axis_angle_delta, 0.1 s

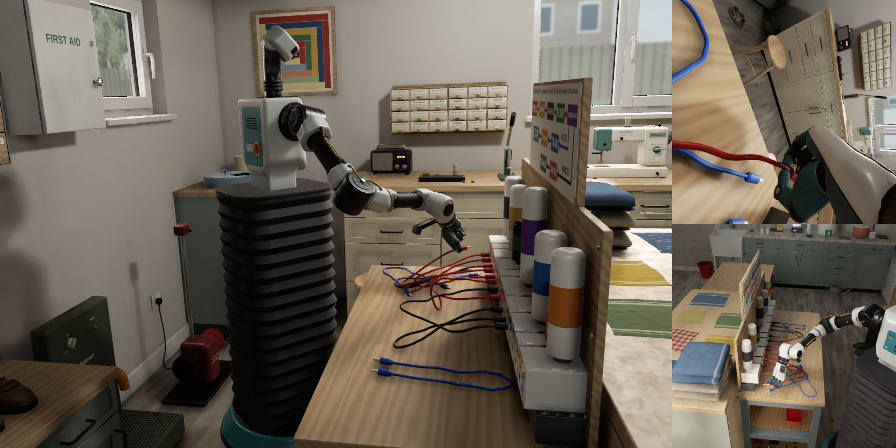R 421 -459 66, 42 -33 -85, 52 85 -8, 0, tips 18 39 105, 20 55 107, 6 45 63, -10 43 56, -22 42 52. Base. Camera -931 -1746 593, 54 81 -22, 83 -56 -4

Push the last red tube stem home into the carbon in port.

position: 1.3 -1.4 0.6; rotation: -0.15 -0.02 -0.99 12.6; thumb: 0.2 1.8 -1.2; index: 0.3 -1.6 -1.0; middle: 0.0 0.0 0.1; ring: 0.0 -0.1 0.1; little: 0.0 0.0 0.1
